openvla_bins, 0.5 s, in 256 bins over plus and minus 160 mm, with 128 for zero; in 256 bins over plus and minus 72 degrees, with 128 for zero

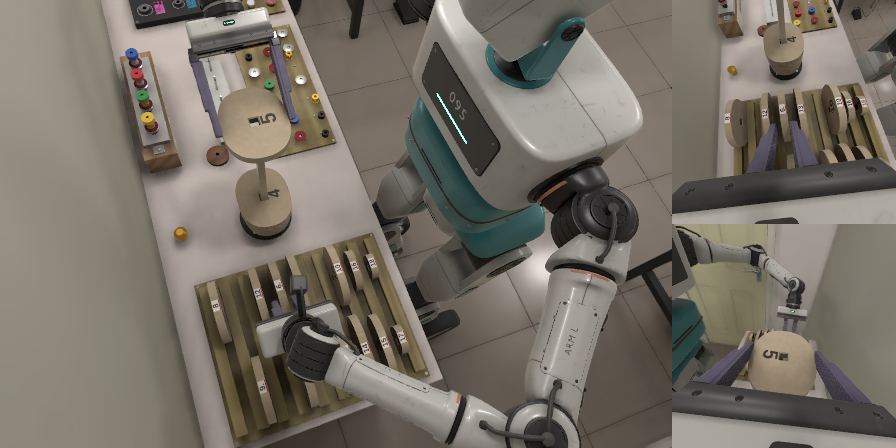R -133 -168 822, 25 96 14, -94 28 -21, 110. L -93 152 940, -24 -10 97, 94 -27 21, 26. Base. Camera 1057, 8 -39 -92

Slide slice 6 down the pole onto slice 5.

128 128 129 128 128 128 210 126 131 143 128 128 128 51 128 128 128
